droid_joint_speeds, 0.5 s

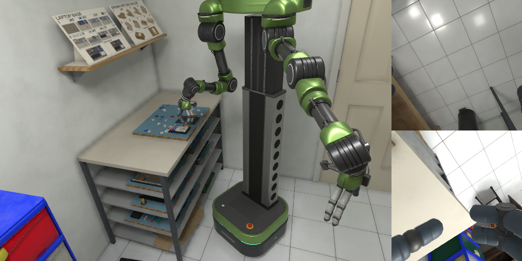R joints -8 -26 139 -28 -98 -85, 351 -205 173, 29 25 -92, -6 97 24, 25, tips 0 -22 129, 12 21 131, -12 21 131. L joints 50 78 3 -31 -107 -52, 468 761 294, -1 -1 -100, -100 0 1, 126, tips 0 75 145, 12 -74 147, -12 -74 147. Torso joints 771. Base. Camera 1117 954 906, -51 -70 -49, -77 63 -10

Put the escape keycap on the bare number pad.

[0.20, 0.05, -0.25, -0.01, -0.01, -0.04, 0.80, 0.000, 0.000, 0.000, 0.000, 0.000, 0.000, 0.000, 0.000, 0.000, 0.00, -0.01, 0.02, 0.00, -0.01, -0.01, 0.00, 0.000, 0.000, 0.000, 0.000, 0.000, 0.000, 0.000, 0.000, 0.000, 0.000, 0.000, 0.000, 0.000]
